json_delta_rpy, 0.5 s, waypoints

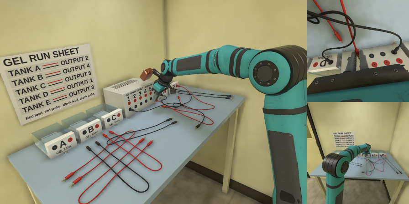R 771 -408 73, 49 -6 -87, 13 99 0, 11. Camera 259 506 505, 46 -80 -40, -88 -47 -7

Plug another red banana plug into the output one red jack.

{"arm": {"position": {"x": 18.0, "y": 79.4, "z": 39.6}, "rotation": {"roll": 0.1, "pitch": 0.1, "yaw": -2.2}, "grip": 0.00}}
